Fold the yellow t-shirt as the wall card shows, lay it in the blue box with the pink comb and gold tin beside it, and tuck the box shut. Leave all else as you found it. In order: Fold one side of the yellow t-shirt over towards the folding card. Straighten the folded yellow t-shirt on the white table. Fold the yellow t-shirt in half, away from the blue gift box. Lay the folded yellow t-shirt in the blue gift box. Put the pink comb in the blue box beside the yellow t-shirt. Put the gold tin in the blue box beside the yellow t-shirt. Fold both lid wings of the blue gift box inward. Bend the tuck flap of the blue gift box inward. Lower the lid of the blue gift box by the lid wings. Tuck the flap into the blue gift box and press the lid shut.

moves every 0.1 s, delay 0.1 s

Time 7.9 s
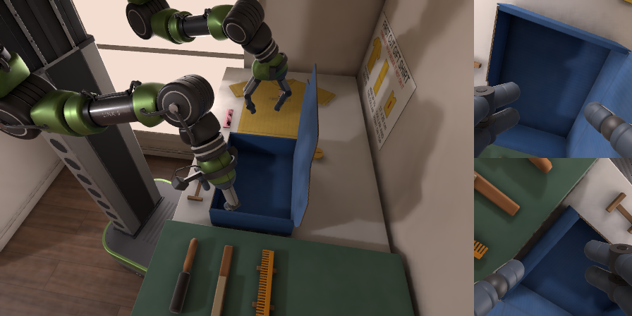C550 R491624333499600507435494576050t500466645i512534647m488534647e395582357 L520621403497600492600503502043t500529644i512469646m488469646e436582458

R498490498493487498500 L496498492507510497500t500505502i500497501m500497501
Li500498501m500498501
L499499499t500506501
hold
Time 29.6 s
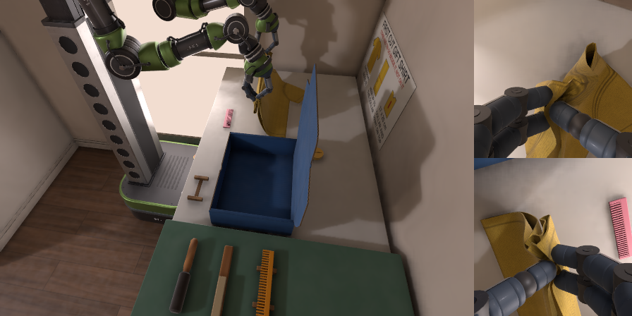C550 R516643444500600500405500531000t500494641i512507644m488507644e415605442 L528643520500600500600500502000t500506642i512491645m488492644e430605546

R499499500
hold
hold
hold
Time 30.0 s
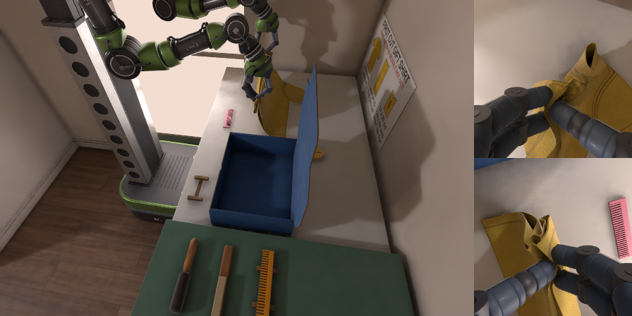C550 R516643444500600500405500531000t500494641i512507644m488507644e415604442 L528643520500600500600500502000t500506642i512491645m488492644e430605546

hold
hold
hold
R499492500 L499492500
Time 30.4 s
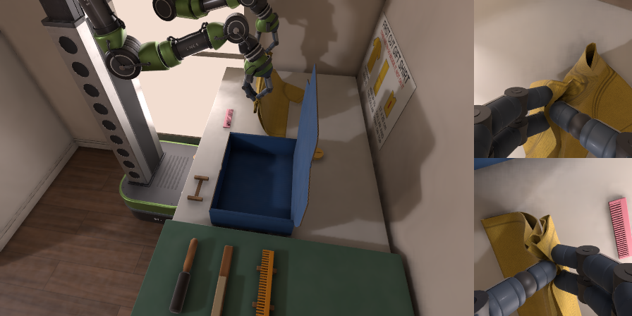C550 R516643444500600500405500531000t500494641i512507644m488507644e415604442 L528643520500600500600500502000t500506642i512491645m488492644e430605546

R499484500 L499484500
R499477501 L499476501
R499474501 L499473501
R498472501 L498472501
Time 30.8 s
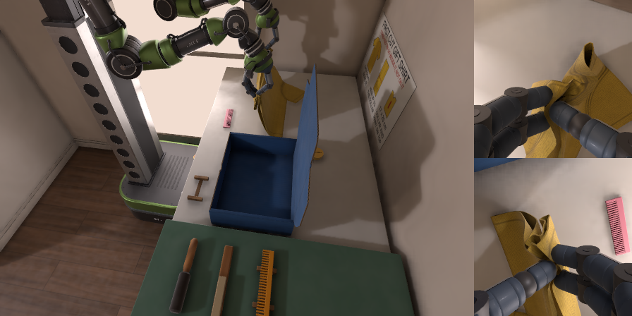C550 R516637445500600500405500531000t500494641i512507644m488507644e417604442 L528636520500600500600500502000t500506642i512491645m488492644e431605545

R497471501 L498471501
R497470502 L497470501
R496470502 L496470502
R496470502 L496470502
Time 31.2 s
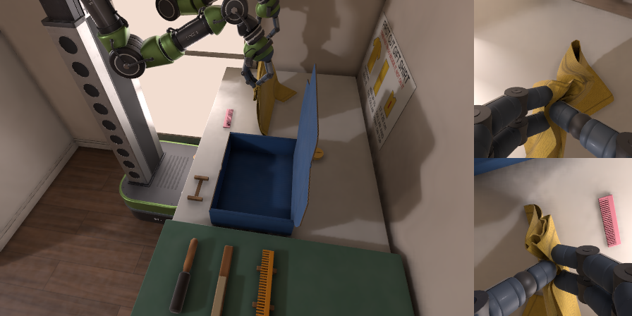C550 R516627445500600500405500531000t500494641i512507644m488507644e419604442 L527627520500600500600500502000t500506642i512491645m488492644e434605544

R495470502 L495471502
R495472502 L494473502
R493475502 L493475503
R491476502 L491476503
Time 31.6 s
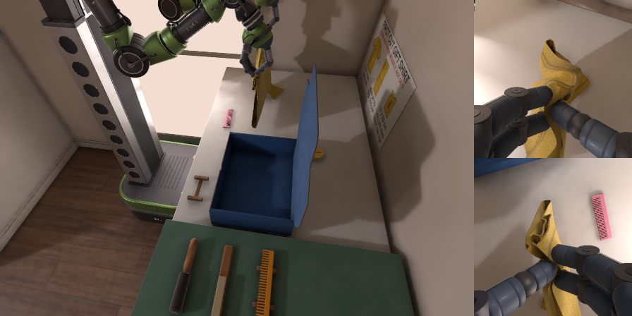C550 R515619446500600500405500531000t500494641i512507644m488507644e421603443 L526619521500600500600500502000t500506642i512491645m488492644e436604544

R488477503500501500500 L488477504500499500500
R484478505 L484478505
R480479506500502500500 L480479505500498500500
R475481507 L476480506
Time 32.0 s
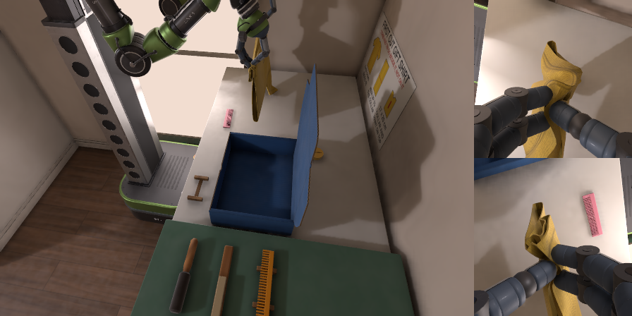C550 R511611447500600500405500532000t500494641i512507644m488507644e422603443 L522611522500600500600500503000t500506642i512491645m488492644e437604544

R473482507 L473482507
R470484507500501501500 L471484508500499501500
R469485507 L469486508
R469487508500502500500 L469487508500498500500
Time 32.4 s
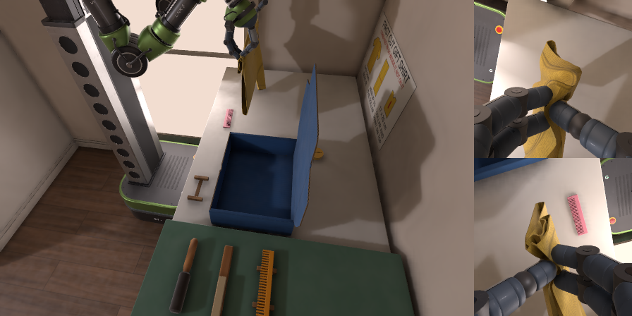C550 R500605449500600500406500533000t500494641i512507644m488507644e418604444 L512605525500600500600500505000t500506642i512491645m488492644e432605545

R469489508 L468489508
R469491508 L469490507
R470492507500501501500 L470492507500499501500
R472494506 L472494506
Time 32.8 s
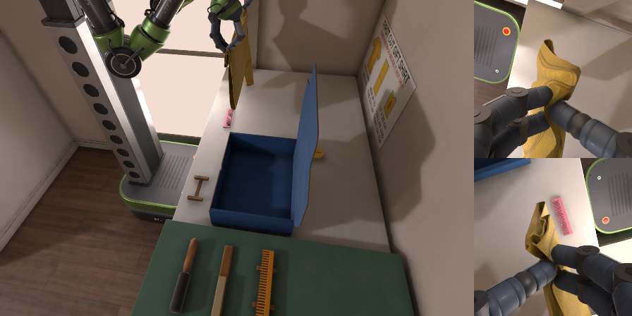C550 R490602452500600500406500535000t500494641i512507644m488507644e412605443 L502601527500600500600500506000t500506642i512491645m488492644e426606547

R475495506 L475496506
R482497504 L483497504
hold
hold
